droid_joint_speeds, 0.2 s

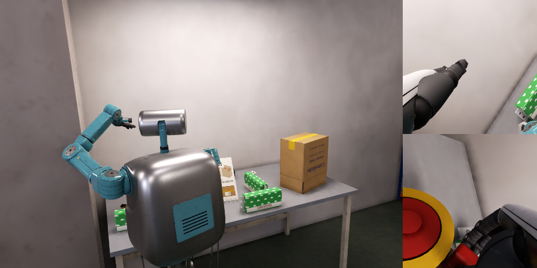R joints 73 7 -72 62 20 -87 41, 635 -126 895, -5 -46 -89, 100 1 -6, 17, tips 15 29 125, 23 61 126, 6 61 125. L joints 108 18 -55 89 71 -89 34, 527 7 1282, 17 -12 -98, -80 56 -21, 30, tips 56 -104 74, 27 -144 96, 4 -153 102. Torso joints 306. Base. Camera -973 520 1607, 80 -56 -21, -58 -82 -5

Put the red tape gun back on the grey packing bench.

[-0.30, 0.34, 0.29, 0.29, 0.10, 0.42, 0.27, 0.98, 0.000, 0.000, 0.000, 0.000, 0.000, 0.000, 0.000, 0.000, 0.000, 0.00, 0.00, 0.00, 0.00, 0.00, 0.00, 0.00, 0.69, 0.000, 0.000, 0.000, 0.000, 0.000, 0.000, 0.000, 0.000, 0.000, 0.000, 0.000, 0.000, 0.00]
